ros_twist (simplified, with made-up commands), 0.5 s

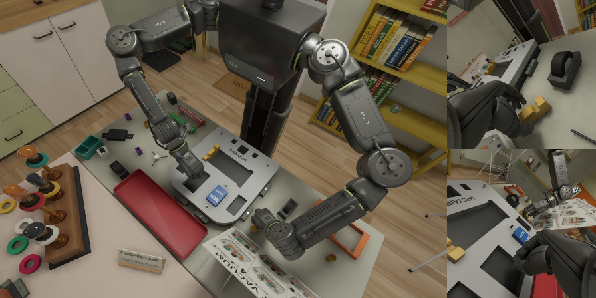R 428 29 95, 0 0 -100, 0 100 0, 0, tips 13 35 104, 20 42 105, 6 42 105, -8 34 51, -18 33 46. L 398 312 36, 0 0 -100, 51 86 0, 32, tips 13 -17 104, 20 -62 105, 5 -62 105, -8 -34 56, -18 -33 50. Base. Camera 687 332 813, -46 -34 -82, -64 77 4

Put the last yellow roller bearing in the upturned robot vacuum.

right_twist: {linear: {x: 0.006, y: -0.016, z: 0.021}, angular: {x: 0.00, y: 0.00, z: -0.11}}
right_gripper: {position: 0.009}
right_thumb: {thumb_x: 0.000, thumb_y: -0.040, thumb_z: 0.007}
right_index: {index_x: 0.005, index_y: 0.038, index_z: 0.007}
right_middle: {middle_x: 0.000, middle_y: 0.034, middle_z: 0.006}
right_ring: {ring_x: 0.000, ring_y: 0.000, ring_z: 0.002}
right_little: {little_x: -0.002, little_y: 0.000, little_z: 0.003}
left_twist: {linear: {x: 0.001, y: -0.001, z: 0.002}, angular: {x: 0.00, y: 0.00, z: 0.00}}
left_gripper: {position: 0.025}
left_thumb: {thumb_x: 0.000, thumb_y: -0.010, thumb_z: 0.000}
left_index: {index_x: 0.000, index_y: 0.008, index_z: 0.000}
left_middle: {middle_x: 0.000, middle_y: 0.008, middle_z: 0.000}
left_ring: {ring_x: 0.000, ring_y: 0.000, ring_z: 0.000}
left_little: {little_x: 0.000, little_y: 0.000, little_z: 0.000}
cmd_vel: {linear: {x: 0.000, y: 0.000}, angular: {z: 0.000}}
